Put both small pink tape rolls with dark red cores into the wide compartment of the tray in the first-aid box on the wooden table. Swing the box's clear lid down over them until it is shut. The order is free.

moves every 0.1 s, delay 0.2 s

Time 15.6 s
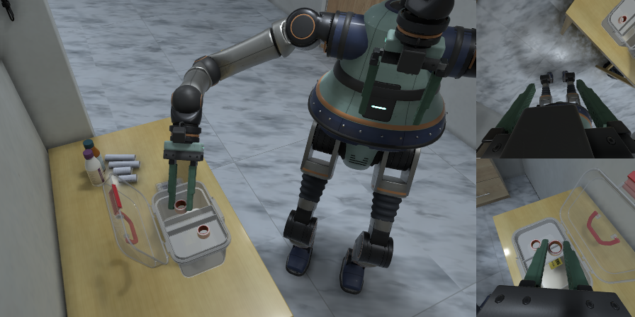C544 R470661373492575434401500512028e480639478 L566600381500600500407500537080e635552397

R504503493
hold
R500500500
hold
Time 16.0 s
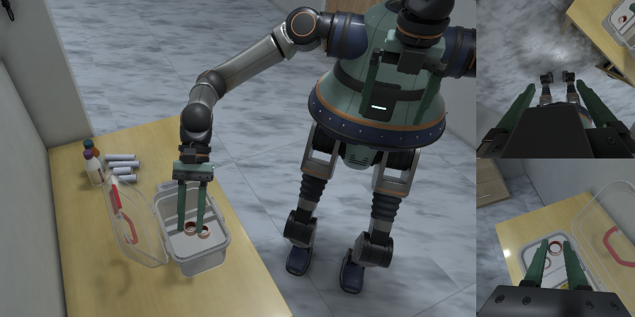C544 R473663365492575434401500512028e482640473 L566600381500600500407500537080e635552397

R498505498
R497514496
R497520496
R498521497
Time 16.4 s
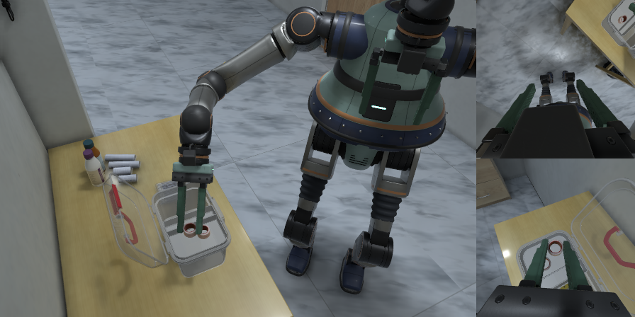C544 R473666365492574434401500512028e482641472 L567600381500600500407500537080e635552397

R500517499
R500514500
R500509500
R500504500500500500510
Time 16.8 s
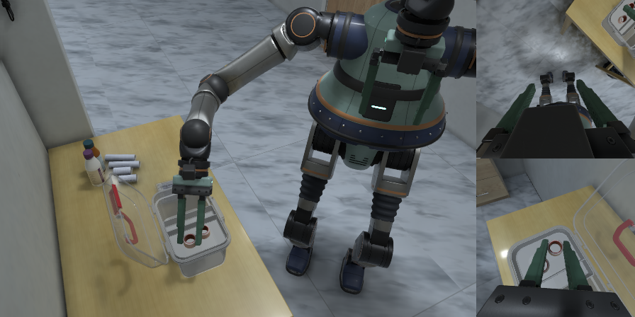C544 R472673364492575434401500512028e484644473 L566600381500600500407500537080e635552397

hold
hold
hold
R500486500
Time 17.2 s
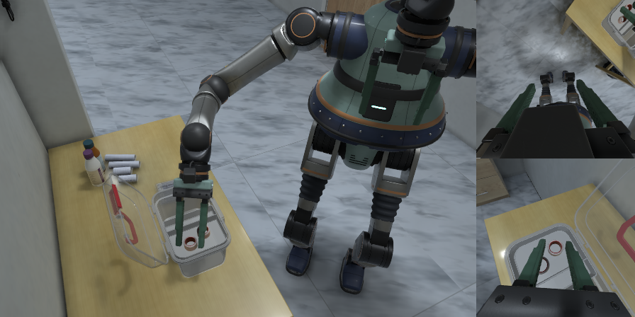C544 R472675364492574434401500512038e484644473 L567600381500600500407500537080e635552397

R499471501500499501522
R494464509504496502500
R488465518509494503500
R483463526512492504500
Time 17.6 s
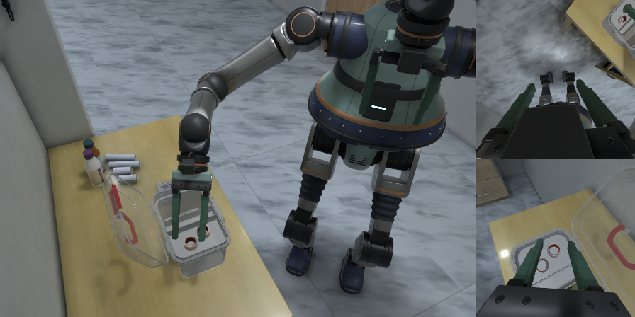C544 R471665365492576435400498510056e482640472 L567600381500600500407500537080e635552397

R481462531513490505500
R479463534513489507500
R476465535512489508500
R470468533512489508500
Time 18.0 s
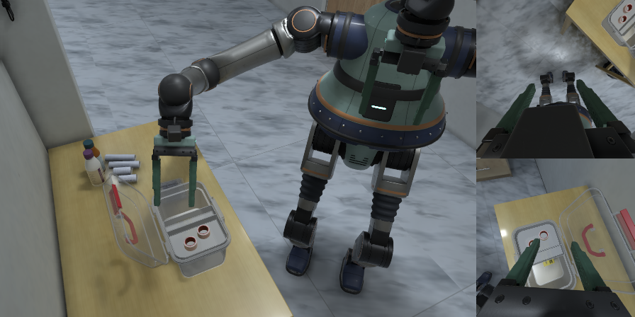C544 R461646380493587451401488493060e477628472 L567600381500600500407500537080e635552397

R463473529512489509500
R457483518511488510500
R452492507509488510500
R458499497508490509500
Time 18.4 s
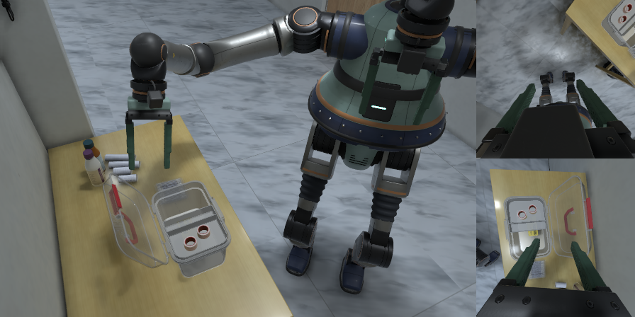C544 R447636390490592463405479475060e475617470 L567600381500600500407500537080e635552397

R468504493506492508500
R482504494503495506500
hold
hold
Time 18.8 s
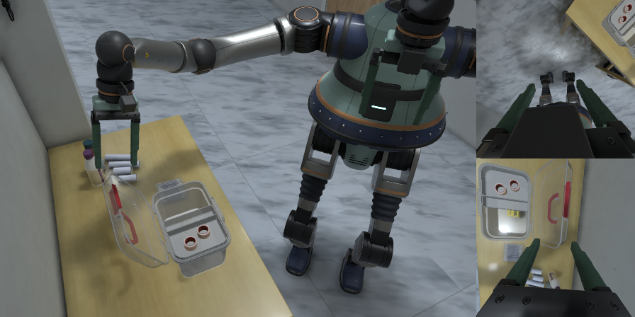C544 R433637389484594470412473461060e476611462 L566600381500600500407500537080e635552397

hold
hold
R500500499
R498507497
R496518493
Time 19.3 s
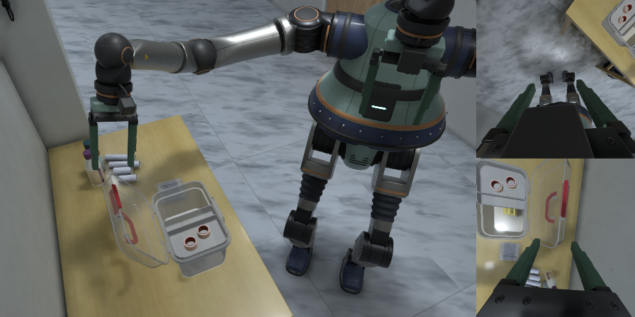C544 R433637389483594470412472461060e476612462 L566600381500600500407500537080e635552397

R494528490
R493533489500501500500
R493534489
R494534488
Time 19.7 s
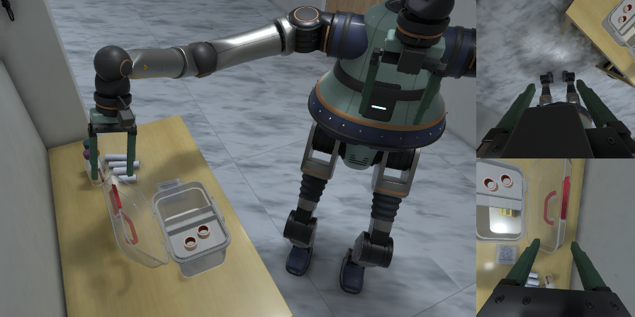C544 R431646386483594470412472462060e477615460 L566600381500600500407500537080e635552397

R495530490
R496525492
R500511497
R506496502500500501500
